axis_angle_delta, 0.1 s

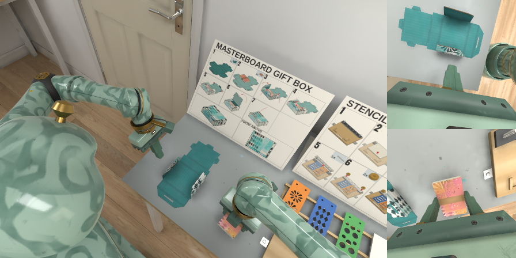R 416 -210 51, 1 0 -100, -14 -99 0, 57. L 433 91 76, -1 -35 -94, -100 0 1, 0. Base. Camera 176 -185 748, 49 30 -82, 59 -81 6

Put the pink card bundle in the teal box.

right position: -0.3 1.0 3.1; rotation: 0.00 0.00 1.00 16.0; gripper: 4.5
left position: 0.0 0.0 0.0
base: 0.0 0.0 0.0
